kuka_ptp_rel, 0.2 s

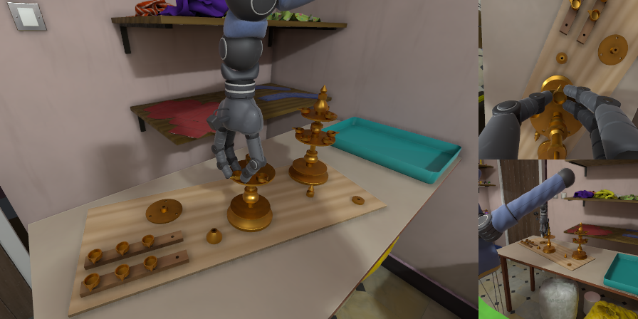R joints 127 31 -120 116 -68 24 159, 679 -127 179, 0 0 -100, 98 22 0, 18, tips 0 -22 176, 15 19 178, -15 19 178. Torso joints 572. Camera 282 136 478, 73 -48 -49, -55 -84 2

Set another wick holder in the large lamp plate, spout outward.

GRIP(3.6)
SET_thumb({thumb_x 0.0, thumb_y -2.2, thumb_z 0.6})
SET_index({index_x 0.0, index_y 1.8, index_z 0.1})
SET_middle({middle_x 0.0, middle_y 2.7, middle_z 0.7})
